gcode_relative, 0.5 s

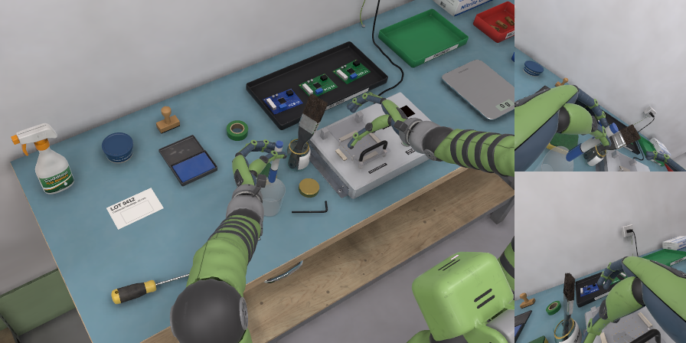R 612 -378 170, 57 50 -66, 78 -58 23, 92, tips 15 -13 142, 23 95 143, 6 94 144. L 606 -139 216, 25 -93 -28, -97 -26 0, 13, tips 15 -28 147, 24 -56 144, 7 -56 143. Camera -82 369 1248, 51 -34 -79, -53 -85 3

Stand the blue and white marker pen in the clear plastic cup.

T2 G91 G1 X-4.5 Y2.0 Z-36.2 A0.8 B-1.5 C-0.5 S0.4
